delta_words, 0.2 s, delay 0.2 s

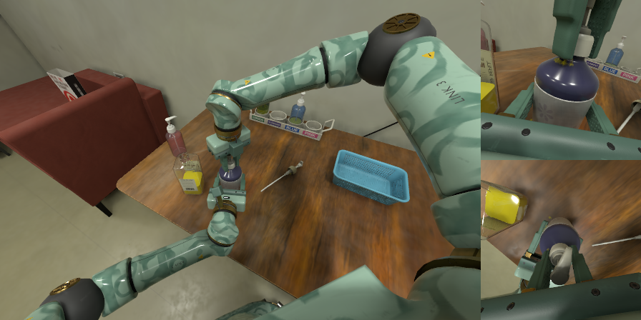R -30 408 349, 0 100 -1, 82 0 58, 29. L -32 485 358, 8 13 99, 100 2 -8, 71. Base. Head -20 48. Camera 556, 0 74 67, 100 0 0

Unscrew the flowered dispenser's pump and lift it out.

R right 1 up 5 away 1 tipaway 0 close 6 L left 1 tipaway 0 close 6 B500500500 E501500
